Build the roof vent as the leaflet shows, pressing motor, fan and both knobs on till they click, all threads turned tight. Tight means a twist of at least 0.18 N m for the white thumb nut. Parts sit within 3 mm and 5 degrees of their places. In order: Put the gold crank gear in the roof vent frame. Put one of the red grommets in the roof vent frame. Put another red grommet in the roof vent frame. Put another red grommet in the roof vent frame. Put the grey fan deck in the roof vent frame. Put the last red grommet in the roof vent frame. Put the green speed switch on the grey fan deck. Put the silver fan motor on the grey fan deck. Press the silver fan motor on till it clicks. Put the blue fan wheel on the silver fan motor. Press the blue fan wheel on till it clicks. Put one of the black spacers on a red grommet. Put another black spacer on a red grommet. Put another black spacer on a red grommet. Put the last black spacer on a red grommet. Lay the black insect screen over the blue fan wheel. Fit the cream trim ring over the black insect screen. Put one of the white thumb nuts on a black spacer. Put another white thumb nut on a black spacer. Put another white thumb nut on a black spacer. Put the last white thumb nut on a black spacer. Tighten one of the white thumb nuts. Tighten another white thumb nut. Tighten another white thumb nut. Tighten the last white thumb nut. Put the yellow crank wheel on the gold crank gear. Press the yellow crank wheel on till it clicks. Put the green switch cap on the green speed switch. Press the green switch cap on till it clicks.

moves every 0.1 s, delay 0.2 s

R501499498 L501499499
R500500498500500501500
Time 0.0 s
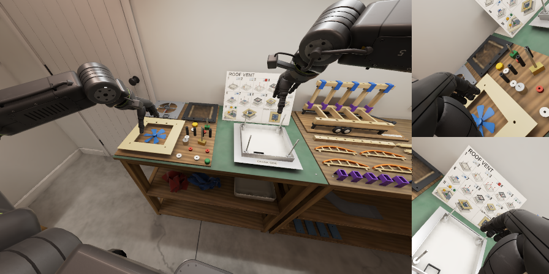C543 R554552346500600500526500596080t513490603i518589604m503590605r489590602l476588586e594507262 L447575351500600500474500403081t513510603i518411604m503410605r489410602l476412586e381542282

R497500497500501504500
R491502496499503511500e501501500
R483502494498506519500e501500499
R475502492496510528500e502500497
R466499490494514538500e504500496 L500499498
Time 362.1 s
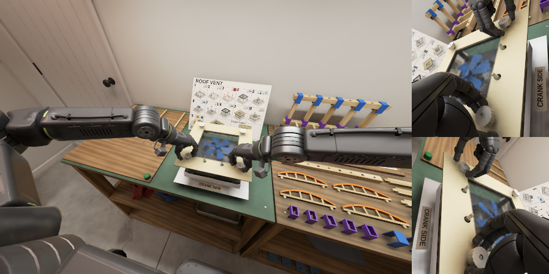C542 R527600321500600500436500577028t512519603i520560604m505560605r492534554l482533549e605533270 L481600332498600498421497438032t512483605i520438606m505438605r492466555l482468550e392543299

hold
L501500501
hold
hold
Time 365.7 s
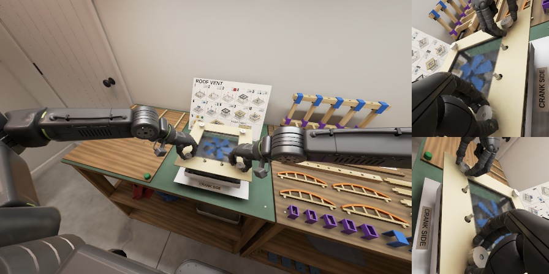C542 R527600321500600501436500577028t511520603i520561605m505560606r492534554l482533549e605533271 L481599333499600500413499451019t519471605i521441606m505438605r492466555l482468550e391544298

Lt499495498i500503499
Lt500501500i500499500m500499500
L503500503t500501500m500498500
L504500503t499501500i500498500m500497500
Lt499501500i500497500m500497500
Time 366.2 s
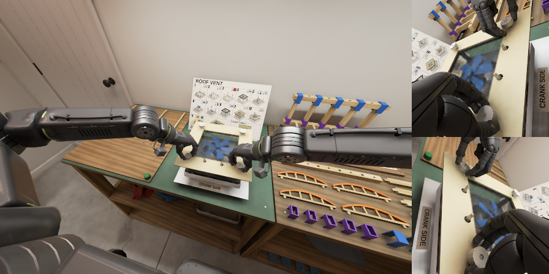C542 R527600321500600500436500577028t512520603i520561605m505560606r492534554l482533549e605533270 L481599333499600500413499451022t520474605i521441606m505438605r492466555l482468550e391544298

L503501502t497505500i500495500m500495500
Lt494507499i499498499m500497500
Lt492508499m499500500
Lt494505499i499501500m500503500
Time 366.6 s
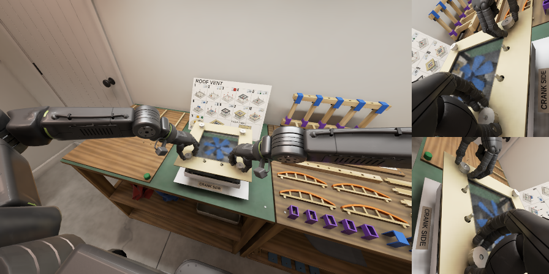C542 R527600321500600500436500577028t512520603i520561605m505560606r492534554l482533549e605533270 L481599334499600500413499451031t519479605i521437606m505433605r492466555l482468550e392544299

Lt498501500i500501500m500504500
Lm500504500
Lt501495500i498506500m500503500
Lt502482500i498513500
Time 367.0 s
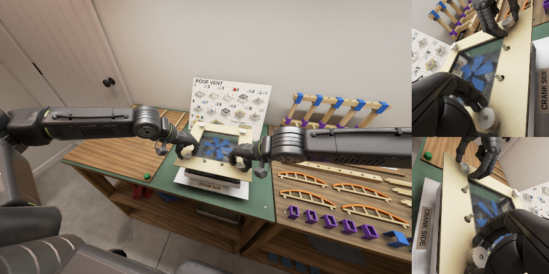C542 R527600321500600500436500577028t512519603i520560605m505560606r492534554l482533549e605533270 L481599334499600500413499451034t513484604i520438605m505436605r492466555l482468550e392544299

Lt504468493i498522493
Lt505465489i499522492
Lt507455478i498522491
Lt508456476i497521491
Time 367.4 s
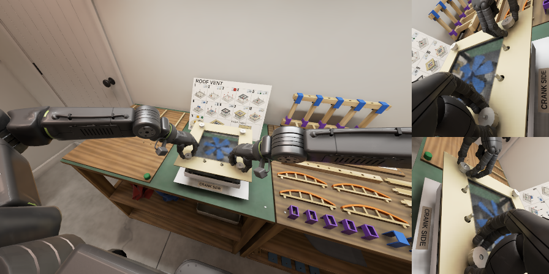C542 R527600321500600500436500577028t512519603i520560605m505560606r492534554l482533549e605533270 L481599334499600500413499451022t512476606i519445606m505438605r492466555l482468550e392544299

Li496522490
Lt510459477i496524490
Lt510461478
hold
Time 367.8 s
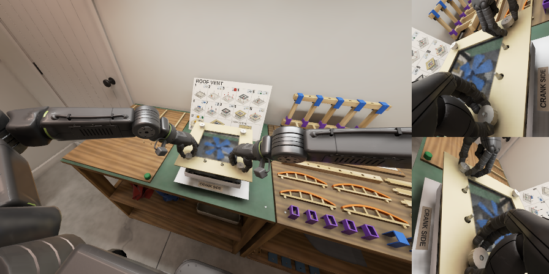C542 R527600321500600500436500577028t511519603i520560604m505560605r492534554l482533549e606533270 L481599334499600500413499451018t511472605i523444606m505438605r492466555l482468550e392544299

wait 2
L503500502500511500500
L503500502500521500500
L502500502499530500500e502499503
L502500502499532499500
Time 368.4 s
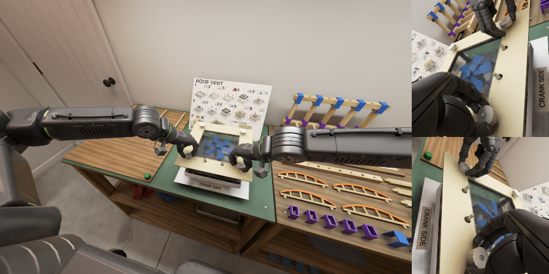C542 R527600321500600500436500577028t511519603i520560604m505560605r492534554l482533549e606533270 L481599334499600500409499458019t512472605i520443606m505438605r492466555l482468550e392544299

L502500501500525499500
hold
hold
L503500499500503500500
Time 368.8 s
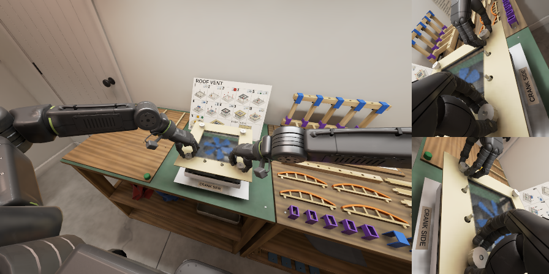C543 R527600321500600500436500577028t512519603i520560604m505560605r492534554l482533549e606533270 L481599334500600500401500485019t517471605i519441606m505438605r492466555l482468550e393544300

hold
hold
hold
hold
hold
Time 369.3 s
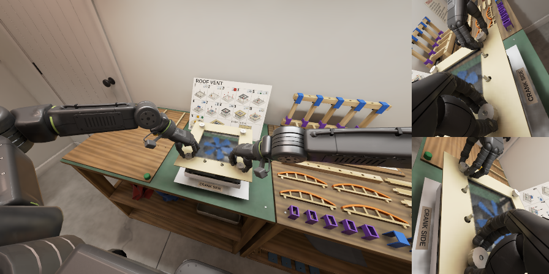C543 R527600321500600500436500577028t511519603i520560604m505560605r492534554l482533549e606533270 L481599334500600500401500487019t518471605i519441606m505438605r492466555l482468550e393544300

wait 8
Lt503470485i498521493
L503500499500498500500t501489497i500507499
L503500498500483501500t500501500i500499500m500499500
L503500498500466501500t500501500i500499500m500498500
L503501497500453501500t500501500i500498500m500497500
L504500497500446500500t501501500i500498500m500497500
L505500498501444499500t501505499i500495499m500494500e511491509
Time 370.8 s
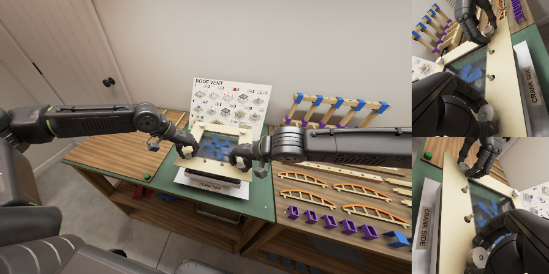C542 R527600321500600500436500577028t512519603i520560604m505560605r492534554l482533549e605533270 L481599333498600499405498468024t516475606i519439606m505437605r492466555l482468550e392544299

L505499500501445499500t498511498i500494499e516489515
L504499502502459499500t497508499i501494499m500498500
Lt496505499i501499500
Lt497500500i501504500m500503500
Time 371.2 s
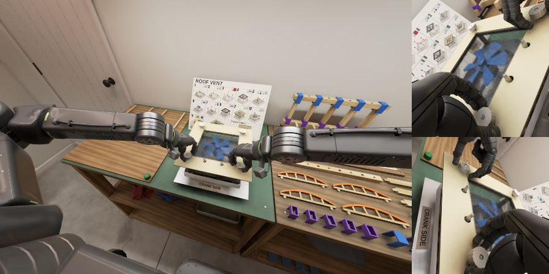C542 R527600321500600500436500577028t512519603i520560605m505560606r492534554l482533549e605533270 L481599333499600499443498418038t516483605i519434605m505431605r492466555l482468550e395541302

Lm500504500
Lm500504500
Lm500504500
Lm500503500
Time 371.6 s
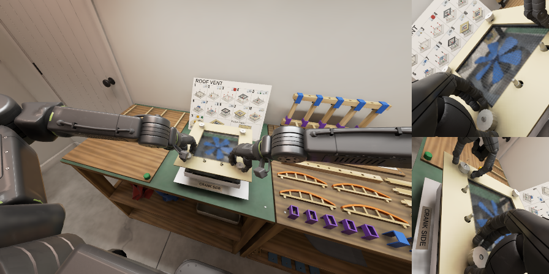C542 R527600321500600500436500577028t512519603i520560605m505560606r492534554l482533549e605533270 L482599333499600500451499413035t513483605i520437605m505435605r492466555l482468550e397540303

Lt500495500i500505500m500504500
Lm500505500
Lt500495500i500505500m500505500
Lt500495500i500505500m500505500
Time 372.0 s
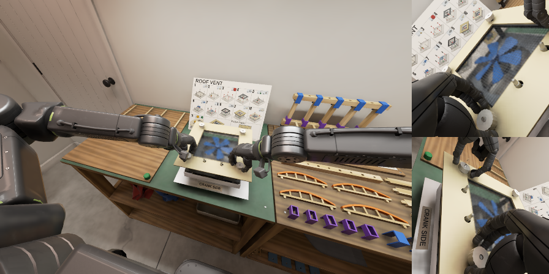C542 R527600321500600500436500577028t512519603i520560605m505560606r492534554l482533549e605533270 L482599333499600500451499413029t513481605i520440605m505439605r492466555l482468550e397540303

Lt500500499i500505500m500505500
Li500505500m500505500
Li500501500m500505500
Lm500506500
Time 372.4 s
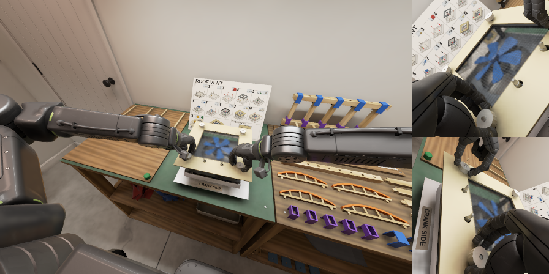C542 R527600321500600500436500577028t512519603i520560605m505560606r492534554l482533549e605533270 L482599333499600500451499413021t513480604i520446606m505446606r492466555l482468550e397540303

Lt501486497i499507498m500506497
Lt503474491i498514495m499511494r500500498l500500498
Lt503471489i497515494m499512493l501500498
Lt503472489i497515494m499513493r500500497
Lm500512494l501500498
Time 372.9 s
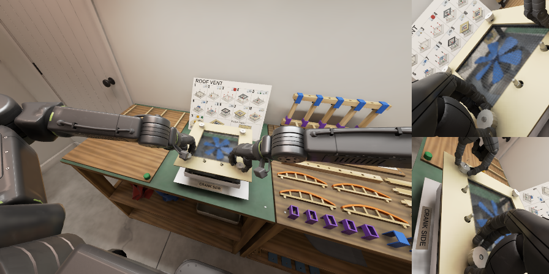C542 R527600321500600500436500577028t512519603i520560605m505560606r492534554l482533549e605533270 L482599333499600500450499413017t512477604i520447605m504448605r492466554l482468548e397540303

Li498516494r500500498
Lr500500498l500500498
hold
Lr500500498l500500498
L501500500500502500500
L502500499500506500500t504473489r500500498l500499499
L503500499500510500500
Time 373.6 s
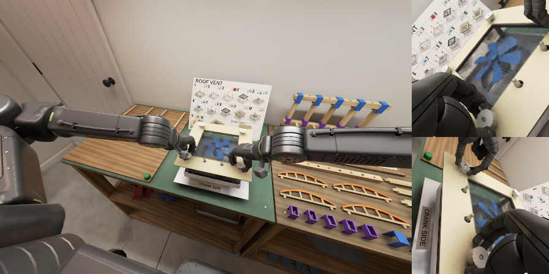C542 R527600321500600500436500577028t512519603i520560605m505560606r492534554l482533549e605533270 L482599333499600500451499413016t512477604i521448605m505449605r492466550l482467545e397540303

L503500499500513500500t504471488i497516494m500513494r500499498l500499499
L503500498500512500500t505467486i497518493m500515493l500499499
L503500498500509500500t505464482i496520491m499516491
Lt504463481i496521491m498517491r499499499
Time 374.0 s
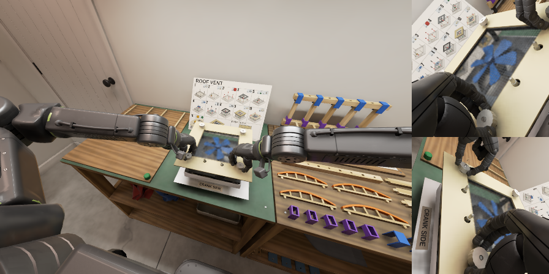C543 R527600321500600500436500577028t511518603i520560604m505560605r492534554l482533549e606533270 L482599333499600500441500419017t514477604i521447605m506449605r492466548l482466544e396541301

Li497522490l500499499
Li502523490
L503500498
Li498521491r500499500
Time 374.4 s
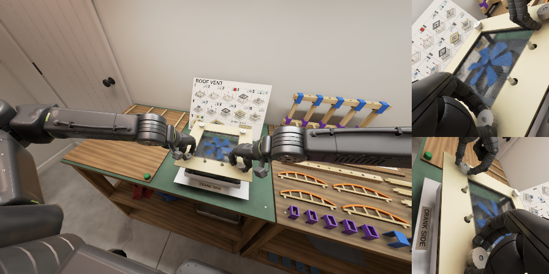C543 R527600321500600500436500577029t511518603i520559604m505560605r492534554l482533549e606533270 L482599333499600500438500422017t514477604i517448605m507449605r491465547l482465543e395541301

L504500497499502500500
L504500497499506500500
L504500497500510500500t502462480i491513494
L504500497500512500500
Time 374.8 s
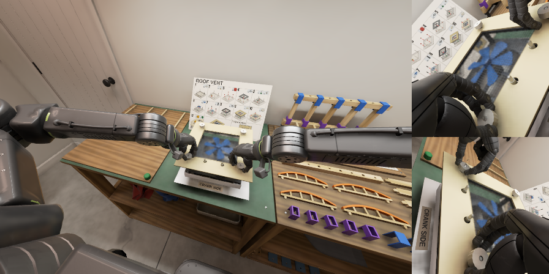C543 R527600321500600500436500577029t511518603i520559604m505560605r492534554l482533549e606533270 L482599333499600500437499422014t515477604i526452604m507449605r491464547l482465542e395541301

L504500497500512500500
Li494518492
hold
hold
